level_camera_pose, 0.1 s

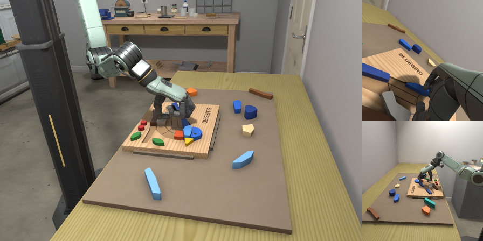R -37 449 852, 3 100 -1, 100 -3 -7, 19, tips 22 29 129, 23 83 130, 8 53 89, -13 49 79. Base. Camera 509, -2 47 88, 100 4 0
R491612463503600499600497493019t500500500i500500500m500500500r500500500 B500500500

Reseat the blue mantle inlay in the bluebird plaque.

R496612464505600500600495506019t501500500
